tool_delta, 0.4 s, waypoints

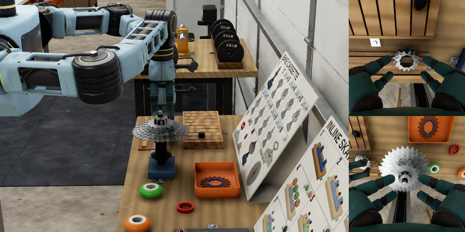R -39 503 1403, 0 100 0, 1 0 -100, 39, tips 19 -27 112, 19 28 112, -19 27 112, -19 -28 112. L -38 633 1600, 0 100 0, -1 0 -100, 58, tips 19 37 124, 19 -37 125, -19 -36 123, -19 37 126. Base. Camera 682, -1 35 94, 100 2 0

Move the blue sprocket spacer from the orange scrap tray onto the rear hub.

R576547514500500500492t500503497i500498497m500496498r500502497 L500500505500500500495t500498497i500502496m500501496r500498497 B500500500
